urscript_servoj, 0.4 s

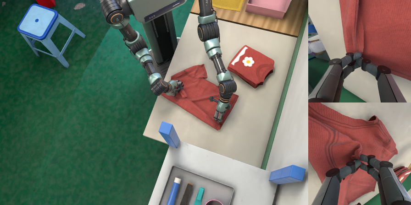R joints 2 -7 102 22 -107 -118, 412 -92 38, -7 47 -88, -54 72 43, 0, tips 0 -5 143, 12 7 145, -12 6 145. L joints 38 -13 47 10 -60 -58, 683 21 31, 38 -37 -85, -38 77 -51, 0, tips 0 0 142, 12 -4 146, -12 0 144. Torso joints 745. Base. Camera 1005 -244 1695, -33 -1 -94, 42 89 -16
servoj([0.0377, -0.1227, 1.7785, 0.3893, -1.8640, -2.0526]) # right
rq_move(255) # right
set_thumb([0.000, -0.005, 0.143]) # right
set_index([0.012, 0.007, 0.145]) # right
set_middle([-0.012, 0.006, 0.145]) # right
servoj([0.6562, -0.2340, 0.8210, 0.1759, -1.0451, -1.0171]) # left
rq_move(255) # left
set_thumb([0.000, 0.000, 0.142]) # left
set_index([0.012, -0.004, 0.146]) # left
set_middle([-0.012, 0.000, 0.144]) # left
set_torso([0.745])
set_base([0.000, 0.000, 0.0000])

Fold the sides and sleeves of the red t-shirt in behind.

servoj([0.0380, -0.1235, 1.7750, 0.3834, -1.8627, -2.0542]) # right
set_thumb([0.000, 0.012, 0.132]) # right
set_index([0.012, -0.009, 0.138]) # right
set_middle([-0.012, -0.009, 0.138]) # right
servoj([0.6485, -0.2329, 0.8341, 0.1697, -1.0544, -1.0160]) # left
set_thumb([0.000, -0.015, 0.132]) # left
set_index([0.012, 0.013, 0.136]) # left
set_middle([-0.012, 0.012, 0.137]) # left
